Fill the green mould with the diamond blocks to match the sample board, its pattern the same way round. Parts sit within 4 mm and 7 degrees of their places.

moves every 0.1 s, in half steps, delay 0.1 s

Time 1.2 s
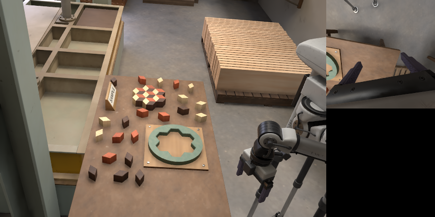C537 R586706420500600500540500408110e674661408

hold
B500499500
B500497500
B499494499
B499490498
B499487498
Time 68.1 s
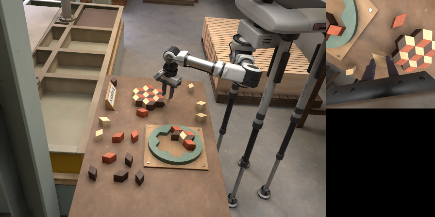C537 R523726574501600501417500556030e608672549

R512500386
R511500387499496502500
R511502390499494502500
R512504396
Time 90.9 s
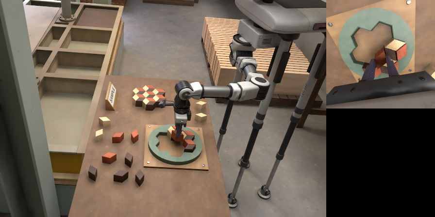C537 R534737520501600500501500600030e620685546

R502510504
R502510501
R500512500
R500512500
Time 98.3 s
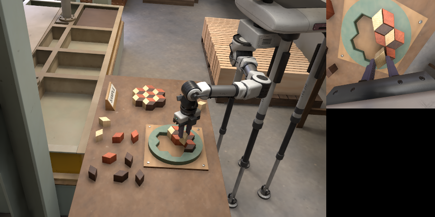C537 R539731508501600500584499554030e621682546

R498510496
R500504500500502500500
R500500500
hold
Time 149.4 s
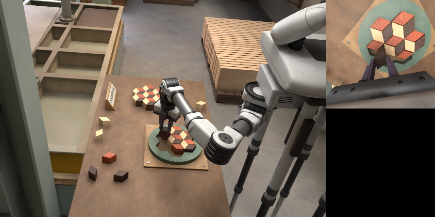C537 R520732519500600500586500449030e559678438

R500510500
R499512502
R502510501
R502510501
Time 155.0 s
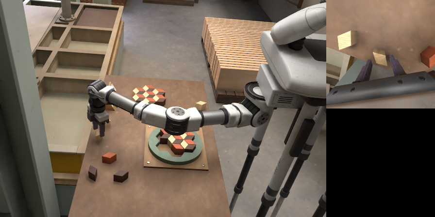C537 R445746523500600499560499420050e525687481

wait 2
R500498500500500500460
R500500500500500500460
R500500500500500500460
hold
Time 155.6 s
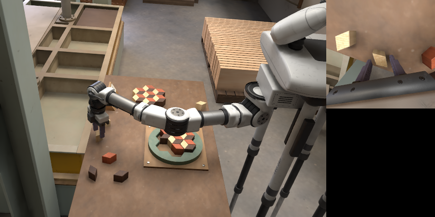C537 R445747523500600499560499420050e525688481

hold
R500500500500500500463
hold
hold
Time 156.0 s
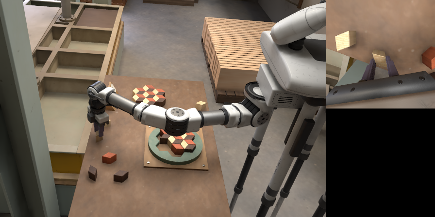C537 R445747523500600499560499420030e525688481

R500498500
R500486500
R503468500500498500500
R516440499500496500500
R533422500500494500500
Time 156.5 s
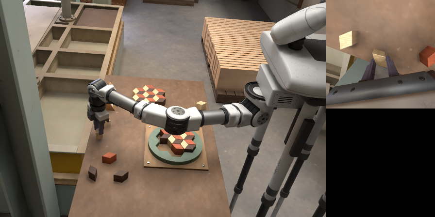C537 R445742523500600499561499420030e525686481

R557420501500490500500
R582434502501486498500e533472437
R600462504501484498500
R610484504501482498500
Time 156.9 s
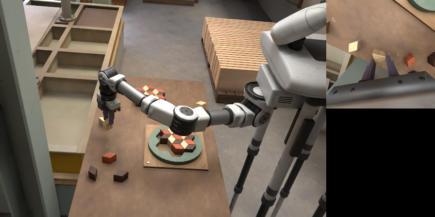C537 R459727523499600499567500426030e530679472

R616498503501482498500
R616500503501482498500
R616502503500480497500
R614502502500480497500
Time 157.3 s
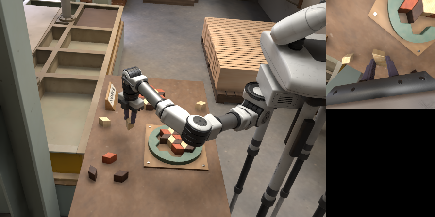C537 R483726524499600499576501435030e540677457

R613504504501482498500
R609506503501484498500
R593518504500486497500
R570528504500488497500
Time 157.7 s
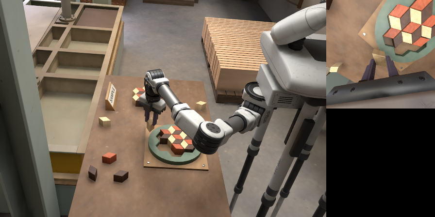C537 R506727524499600499584500445030e549676447

R543530503
R523522500
hold
hold
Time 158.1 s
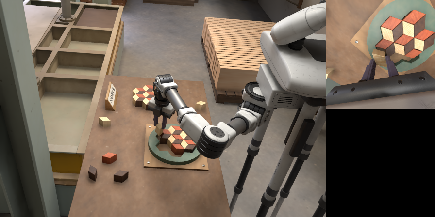C537 R514732524500600499586499448030e552677443

hold
R502502501
R502508501
R502512501
R500512500
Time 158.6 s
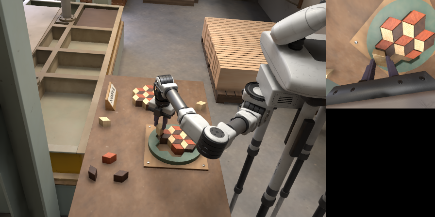C537 R514733524500600499586499448030e552678443

R500510500
R500510500
R502510501
R503510500
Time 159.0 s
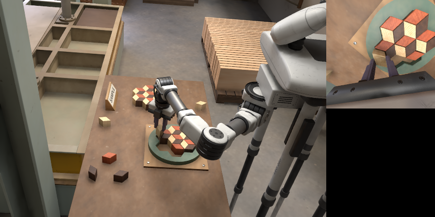C537 R514735524500600499586499448030e552679443

R503510500
R503510500
R503510500
R501512498
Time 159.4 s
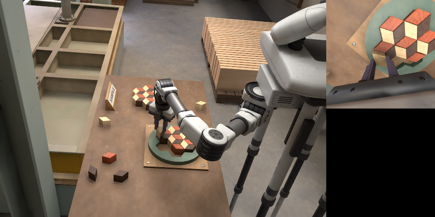C537 R515738524500600499586499448030e552680443

R501512498
R500512500
R500510500
R500510500
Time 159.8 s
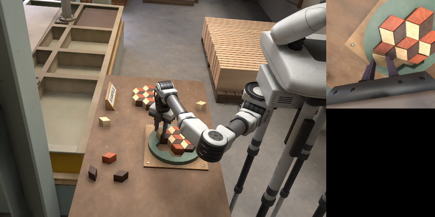C537 R515740524500600499586499448030e552681443

R500510500
R500508500
R500504500500498500510
hold
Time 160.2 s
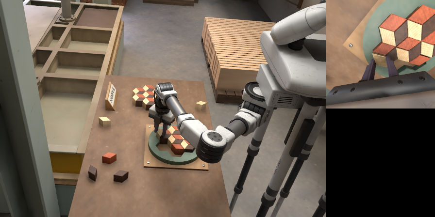C537 R515742524500600499586499448030e552682443

R500500500500500500500
hold
hold
hold
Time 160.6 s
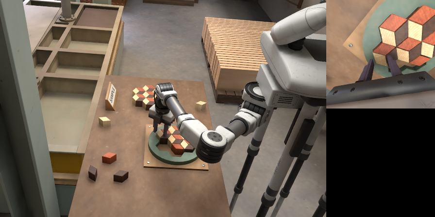C537 R515742524500600499586499449040e552682443

R498492499
R495480496
R482468484500496500500
R466462469500492500510
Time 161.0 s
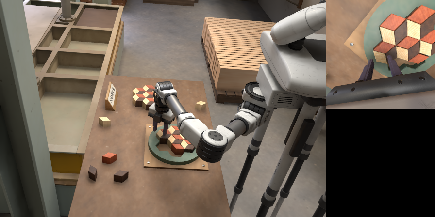C537 R514739524500600499586499449040e552681443

R443472449500488500500
R424486434500486500500
R415498427500484500500e505514494
R413500426500482500500e498514499
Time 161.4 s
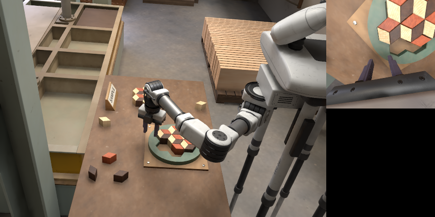C537 R501735512501600499590499457048e555679441

R413500426500482500500e496506502
R413500423499482502500
R413500423499480502500
R413500426499480502500
